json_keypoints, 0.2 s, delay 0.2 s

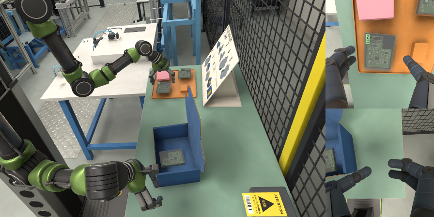R 497 -288 132, 50 0 -87, 1 -100 0, 30, tips 0 -24 130, 12 23 131, -12 23 131. L 503 433 70, 3 17 -99, 99 -12 0, 99, tips 0 59 145, 12 -57 146, -12 -58 147. Base. Camera 577 -667 788, -7 77 -64, 100 0 -10
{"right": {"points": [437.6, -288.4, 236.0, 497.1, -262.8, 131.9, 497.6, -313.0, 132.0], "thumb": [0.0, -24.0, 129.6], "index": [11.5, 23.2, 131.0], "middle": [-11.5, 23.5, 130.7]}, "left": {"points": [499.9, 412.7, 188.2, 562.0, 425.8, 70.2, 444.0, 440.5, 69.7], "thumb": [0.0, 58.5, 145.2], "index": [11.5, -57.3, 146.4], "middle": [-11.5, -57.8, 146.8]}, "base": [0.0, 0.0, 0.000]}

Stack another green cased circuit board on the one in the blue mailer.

{"right": {"points": [437.6, -288.6, 236.0, 497.1, -263.0, 132.0, 497.6, -312.9, 132.0], "thumb": [0.0, -24.1, 128.6], "index": [11.5, 23.8, 130.9], "middle": [-11.5, 23.9, 130.6]}, "left": {"points": [498.9, 410.5, 149.6, 540.0, 426.0, 31.5, 463.7, 435.6, 31.3], "thumb": [0.0, 37.0, 134.3], "index": [11.5, -36.4, 136.4], "middle": [-11.5, -37.8, 138.8]}, "base": [-0.1, 0.0, 0.000]}
